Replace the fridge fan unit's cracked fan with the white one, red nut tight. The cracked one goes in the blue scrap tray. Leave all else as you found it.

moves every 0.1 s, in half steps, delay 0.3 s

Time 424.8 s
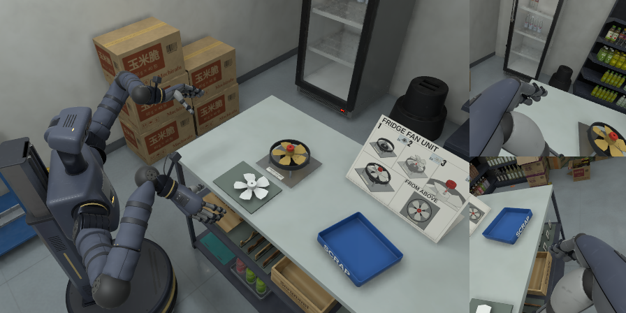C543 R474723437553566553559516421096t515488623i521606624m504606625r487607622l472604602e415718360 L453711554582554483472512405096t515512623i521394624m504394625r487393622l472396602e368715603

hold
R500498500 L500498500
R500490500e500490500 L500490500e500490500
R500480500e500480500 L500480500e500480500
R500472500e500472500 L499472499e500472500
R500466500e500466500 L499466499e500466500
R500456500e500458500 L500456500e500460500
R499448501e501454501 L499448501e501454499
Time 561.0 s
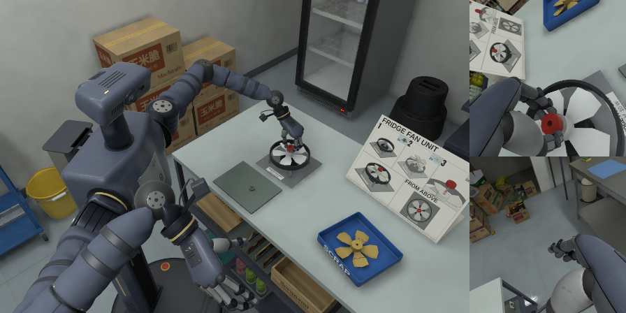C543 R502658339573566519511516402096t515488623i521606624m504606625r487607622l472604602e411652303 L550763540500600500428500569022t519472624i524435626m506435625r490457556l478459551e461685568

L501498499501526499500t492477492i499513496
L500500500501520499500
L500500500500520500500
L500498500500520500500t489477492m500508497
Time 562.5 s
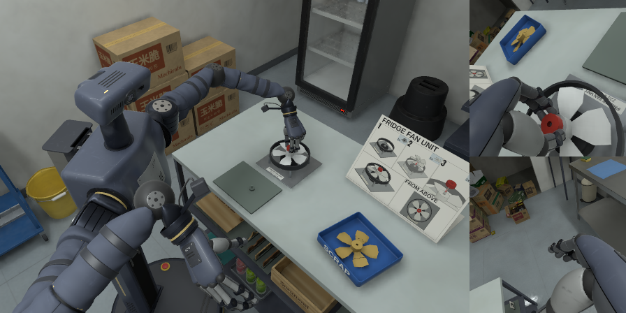C543 R502658339573566519511516402096t515488623i521606624m504606625r487607622l472604602e411652303 L550762539500600500468500595023t522473624i524435625m506435625r490457556l478459551e472687563

L500474500t496512500i500488500m500488500r500502504l500501502
L500456500t495516500i500484500m500484501l501502505
L497440503500498500500t495513500r500502507l500501504
L484434509499494499500m501493500
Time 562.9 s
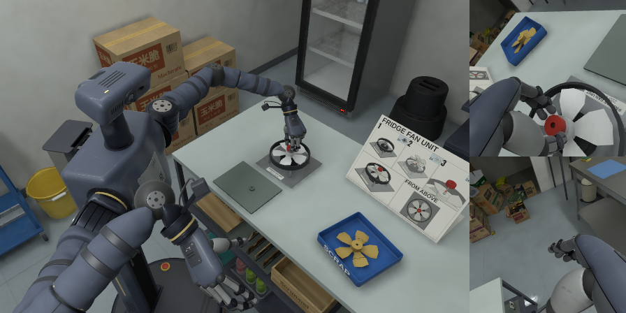C543 R502658339573566519511516402096t515488623i521606624m504606625r487607622l472604602e411652303 L550759539500600500468500595034t521478624i524429625m506429625r490458556l478459552e471686564

L468436515496486496500r500500504l500500502
L461454519491468490500t499500500r500500502
L462476521487452485500t499500500m500499500r500500502e394500532
Re503506500 L456488523484446482500r500500502l500500502e381510524
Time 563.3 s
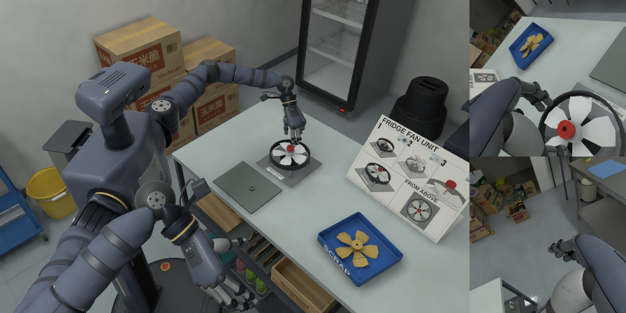C543 R502658339573566519511516402096t515488623i521606624m504606625r487607622l472604602e411652303 L547746541502600499463502593060t516491624i524416625m506416625r490460563l478460556e463683567

L452490525485444481500
L449490525484444479500
L444494527484444482500l501500501
L444492527484444482500
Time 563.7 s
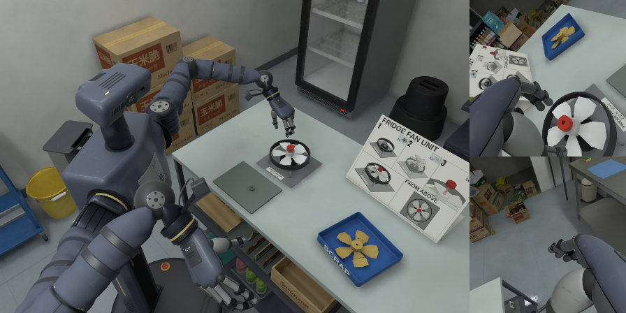C543 R502658340573566519511516402096t515488623i521606624m504606625r487607622l472604602e411653303 L538742546517598492432518571060t515491624i524416625m506416625r490460566l478460558e439684573

L445494526485444481500
L449494525485446481500l500501501
L454492520487452482500
L471494513492470488500
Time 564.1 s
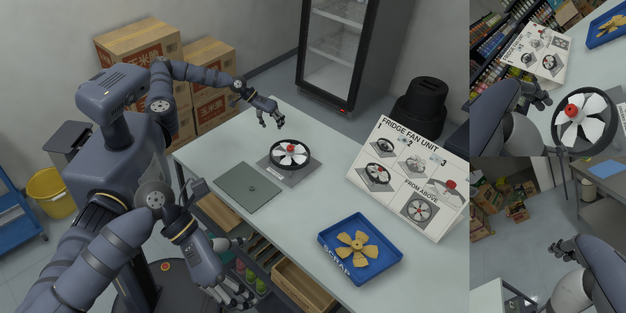C543 R502658339573566519511516402096t515488623i521606624m504606625r487607622l472604602e411653303 L527740551534594492413535535060t515491624i524416625m506416625r490460566l479460559e415681571

hold
hold
L503500503500500500500
hold
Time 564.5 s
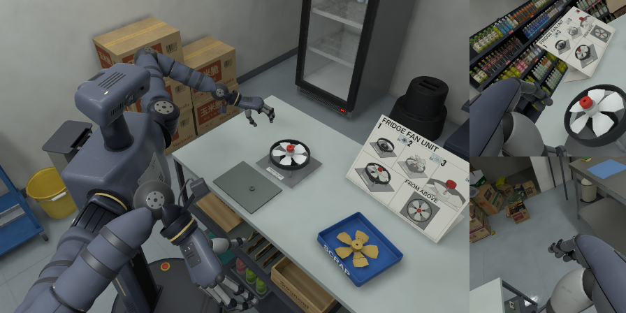C543 R502658339573566519511516402096t515488623i521606624m504606625r487607622l472604602e411653303 L520739554544590495411544511060t515491624i524416625m506416625r490460566l479461560e408670568

hold
hold
hold
hold
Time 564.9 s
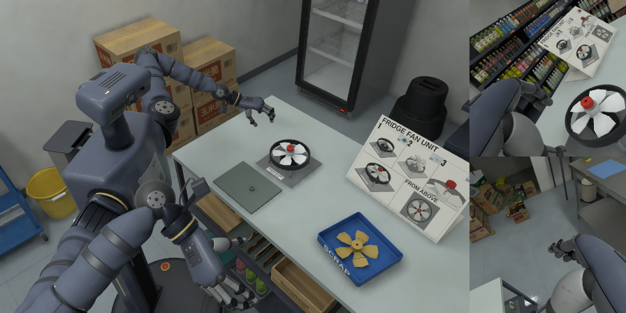C543 R502658339573566519511516402096t515488623i521606624m504606625r487607622l472604602e411653303 L521739555544590495411544511060t515491624i524416625m506416625r490460566l479461560e408670568

hold
hold
hold
hold
hold
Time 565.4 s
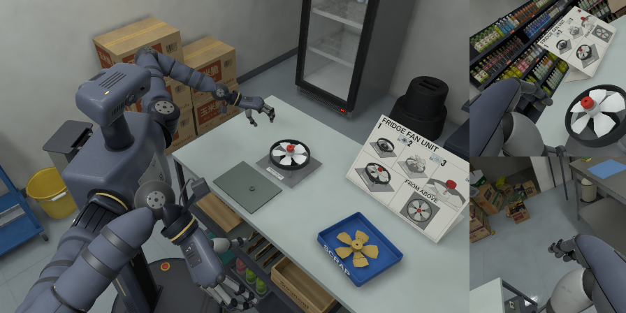C543 R502658339573566519511516402096t515488623i521606624m504606625r487607622l472604602e411653303 L521739555544590495411544511060t515491624i524416625m506416625r490460566l479461560e408670568

hold
hold
hold
hold
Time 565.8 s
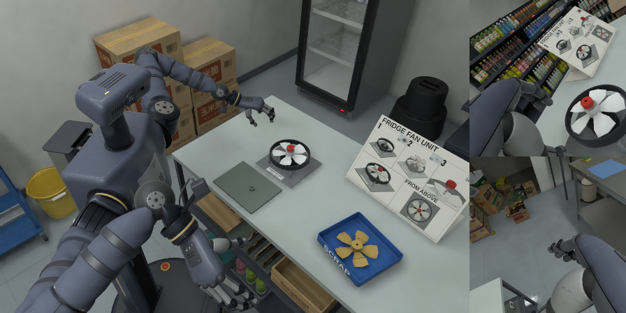C543 R502658339573566519511516402096t515488623i521606624m504606625r487607622l472604602e411653303 L521739555544590495411544511060t515491624i524416625m506416625r490460566l479461560e408670568

hold
hold
hold
hold
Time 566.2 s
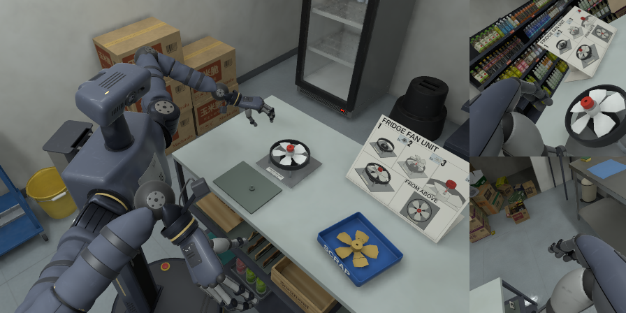C543 R502658339573566519511516402096t515488623i521606624m504606625r487607622l472604602e411653303 L521739555544590495411544511060t515491624i524416625m506416625r490460566l479461560e408670568

done
